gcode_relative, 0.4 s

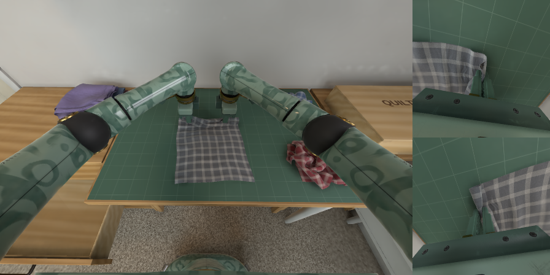R 637 -78 829, 13 1 -99, -99 1 -13, 8. L 634 73 828, 13 1 -99, 99 -1 13, 2. Base. Head 0 52. Camera 178 0 1282, 62 0 -78, 0 -100 0

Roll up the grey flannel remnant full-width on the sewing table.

T1 G91 G1 X-13.2 Y-0.9 Z11.9 A-0.6 B-13.7 C0.3 S5.5
T2 G91 G1 X-13.2 Y0.1 Z11.2 A-0.2 B-13.7 C0.0 S0.5
